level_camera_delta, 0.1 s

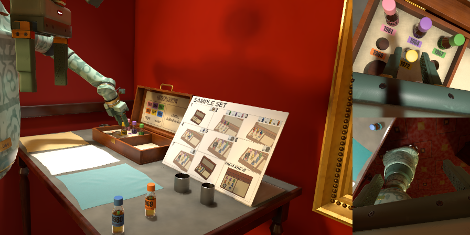R -209 41 466, 0 100 0, 1 0 -100, 110. L -241 308 1355, 31 87 39, 79 0 -62, 35. Base. Camera 1200, 1 19 98, 100 -5 0

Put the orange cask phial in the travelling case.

R500500500500500500500 L497476491501501499503 B500500500
